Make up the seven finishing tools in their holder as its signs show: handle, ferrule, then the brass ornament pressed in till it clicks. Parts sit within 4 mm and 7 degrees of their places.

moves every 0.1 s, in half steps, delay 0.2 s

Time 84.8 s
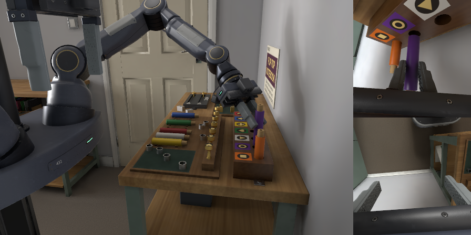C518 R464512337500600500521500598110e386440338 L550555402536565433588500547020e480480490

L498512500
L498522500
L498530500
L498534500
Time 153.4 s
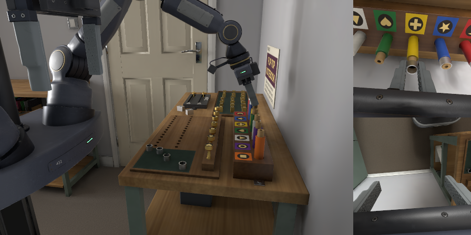C518 R464512337500600500521500598110e386440338 L560553445534594493521500598018e470460458

L496508501505500523500
L496510501
L497510503
L498508500
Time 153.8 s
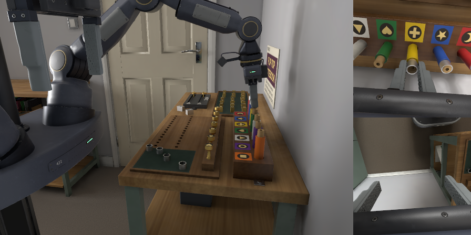C518 R464512337500600500521500598110e386440338 L560554445513599497521500598018e478470454

hold
L498502500
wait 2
L498502500500500500514
hold
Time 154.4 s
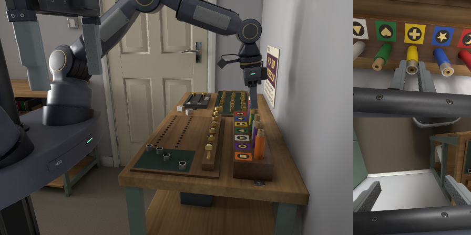C518 R464512337500600500521500598110e386440338 L559556445513599497521500598018e478470454

hold
hold
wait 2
L496494501
L480480504
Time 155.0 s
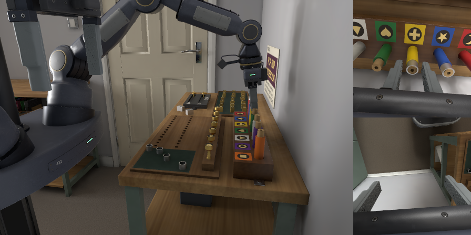C518 R464512337500600500521500598110e386440338 L559556445513599497521500598032e478471454

L458466505e466456501
L432462498e447438499
L411472487
L401488477
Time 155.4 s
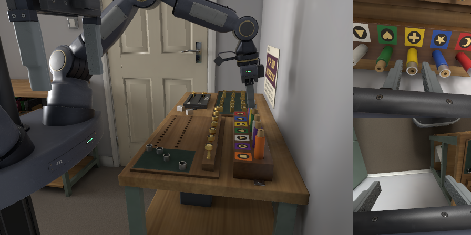C518 R464512337500600500521500598110e386440338 L555553445513599497521500598032e475466455

L399502469
L405512467
L406518463
L406524461
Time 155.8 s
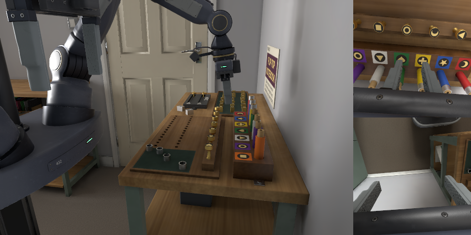C518 R464512337500600500521500598110e387440338 L536550441514599497521500598032e461452455

L408526461
L408530461
L410532460
L411536460
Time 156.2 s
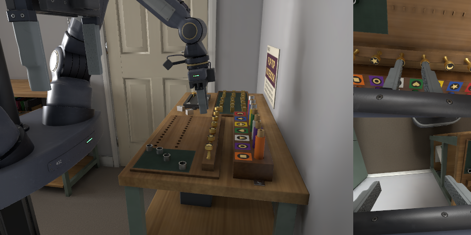C518 R464512337500600500521500598110e387440338 L516555432514599497521500598032e451446453

L413538459
L415544459
L424546463
L445544473
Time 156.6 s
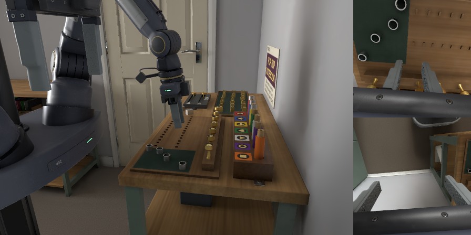C518 R464512337500600500521500598110e387440338 L497563423514599498521500598032e444444447

L464540483
L482524494
hold
hold
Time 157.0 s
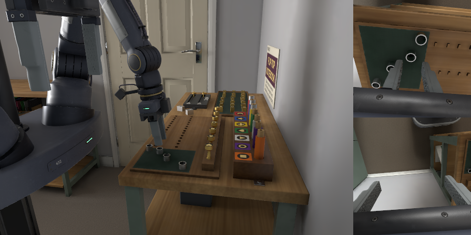C518 R464512336500600500521500598110e387440338 L485572417514599498521499598032e443446437

hold
L500512502
L500524502
L498526500498500498500
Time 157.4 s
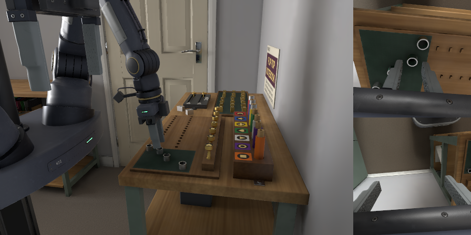C518 R464512337500600500521500598110e387440338 L484573417513599497521500598032e443447437

L498520500
L498512502
hold
hold
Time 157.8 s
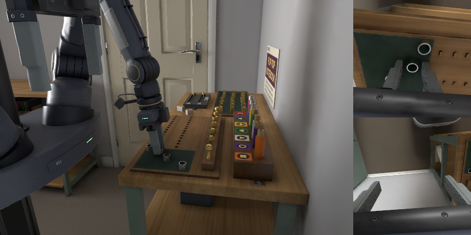C518 R464512337500600500521500598110e387440338 L484578417514599497521500598032e447449435

L498498500500500500478
hold
hold
hold
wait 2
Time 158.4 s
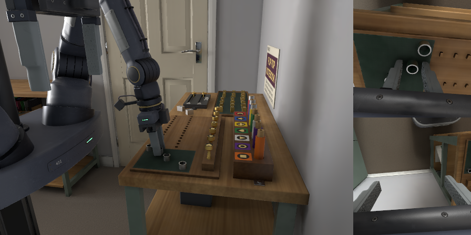C518 R464512337500600500521500598110e387440338 L484579417514599497521500598032e447450434

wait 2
L500496502
L505474505
L516452507500500498500
L542440513498500492500
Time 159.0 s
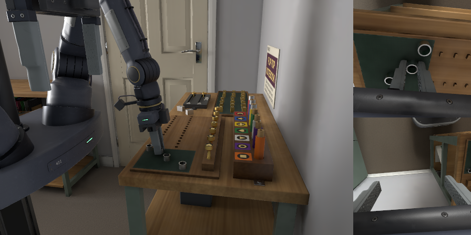C518 R464512337500600500521500598110e387440338 L485579417514599497521500598018e447450434

L570438520497500486500
L587444522496498482500
L595450522496498480500
L595456524498500480500
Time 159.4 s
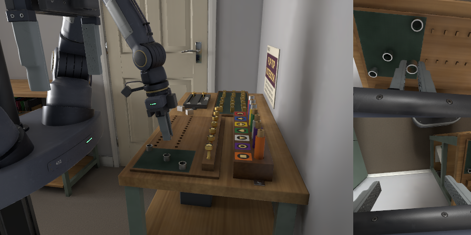C518 R464512337500600500521500598110e387440338 L493567419519598495521501598018e443445442

L598460526498500480500
L602460525496500480500
L599464523496500480500
L599466523495500479500
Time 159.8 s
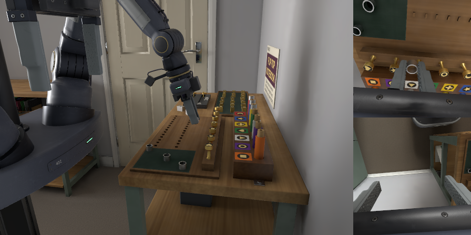C518 R464512337500600500521500598110e387440338 L514558424532594493520500598018e446445447

L601466521495500479500
L600470519496500480500
L596474516496500482500
L578480512497500488500
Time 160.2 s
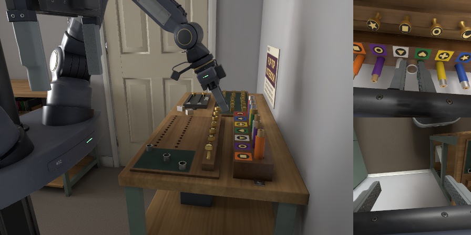C518 R464512337500600500521500598110e387440338 L536550429546588490520500598018e453447452

L559486506499500494500
L529492502
L508498500500500498500
hold
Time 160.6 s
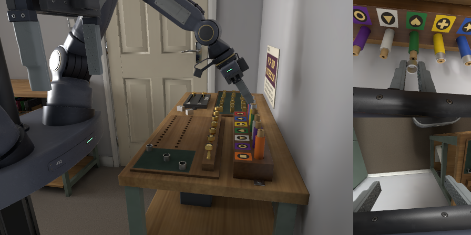C518 R464512337500600500521500598110e386440338 L554546431553584489520500598018e460452454

hold
hold
hold
L498514500
L498528500
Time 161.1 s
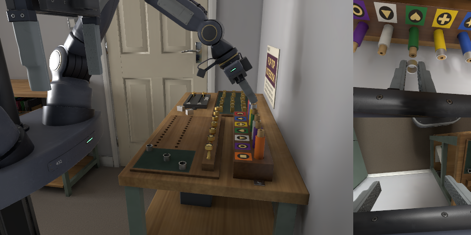C518 R464512337500600500521500598110e386440338 L555546431554584489521500598018e461453454

L498526502
L500512500
L502504500
L506500499
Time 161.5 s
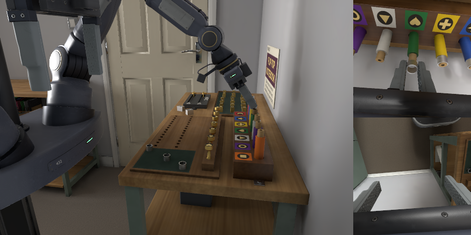C518 R464512337500600500521500598110e387440338 L555551431553584489521500598018e463454453

L506500501
L504502501501500504500
L502502500504500518500e515514495
L500502500506500529500
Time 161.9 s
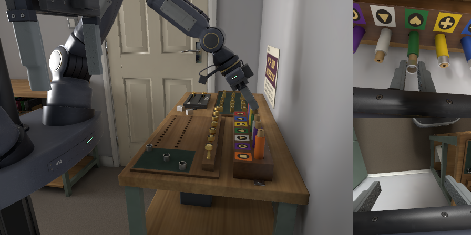C518 R464512337500600500521500598110e386440338 L556551431553584489520500598018e464455453

L498502500508500535500
L497504503506500538500
L496504501507500540500
L495506503508500535500
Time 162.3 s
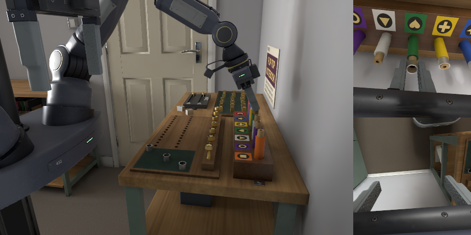C518 R464512337500600500521500598110e387440338 L557552431537592492520500598018e468459452

L496510501505500521500
L496510501502500508500
L497510503
L498508500
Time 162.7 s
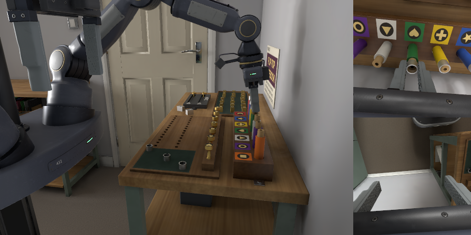C518 R464512337500600500521500598110e386440338 L556554431515599496520501598018e476468450

hold
hold
hold
L498500502500500500514
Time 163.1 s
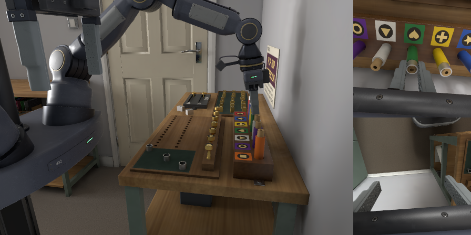C518 R464512337500600500521500598110e386440338 L556556431514599497520501598018e477469450

hold
hold
L498500500
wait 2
L488490503
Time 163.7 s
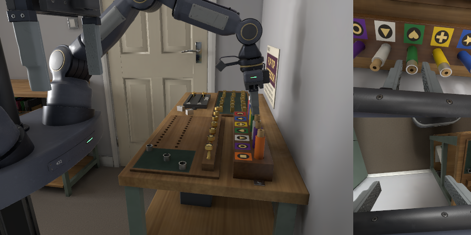C518 R464512337500600500521500598110e386440338 L556556431514599497520500598032e477469450

L470474504
L445466500
L420478489
L405494476
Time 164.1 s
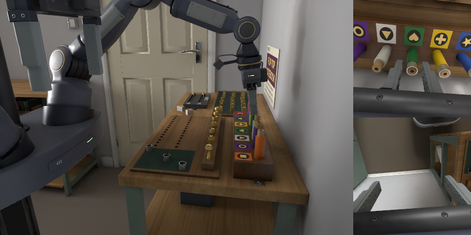C518 R464512337500600500521500598110e386440338 L554554431514599497520500598032e474466450

L403508468
L404516464e449464482
L404522462e452472478
L403526460
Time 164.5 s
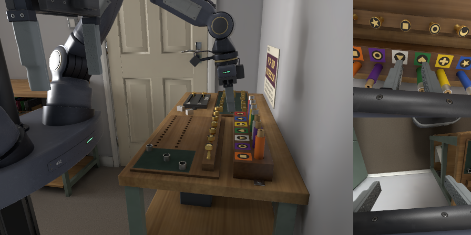C518 R464512337500600500521500598110e386440338 L535552427514599497520500598032e463454451

L408528461
L410532460
L409536458
L411540460
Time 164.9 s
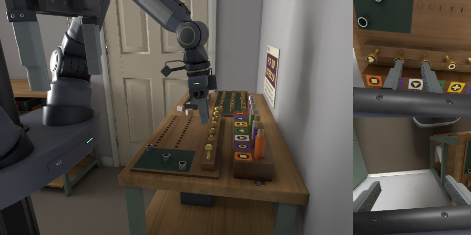C518 R464512337500600500521500598110e387440338 L515557418514599497520500598032e453449446

L414544461
L430546468
L453544480
L475534489
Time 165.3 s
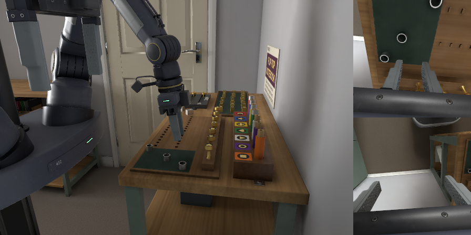C518 R464512337500600500521500598110e387440338 L497566409514599497520500598032e446448438

L489516496
L496502501
hold
hold
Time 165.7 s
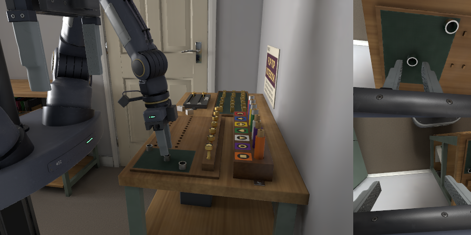C518 R464512336500600500521500598110e387440338 L490573406514599497520500598032e446450432

L500512502500502500500
L500524502
L498526502
L498520500
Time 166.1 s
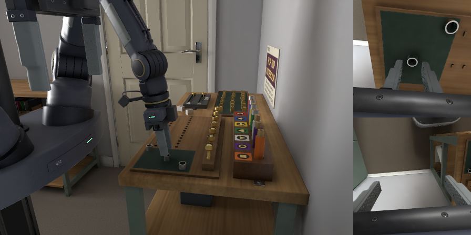C518 R464512337500600500521500598110e387440338 L490574406514599497520500598032e447451432

L498510500
hold
L498498502
L498498502500500500478
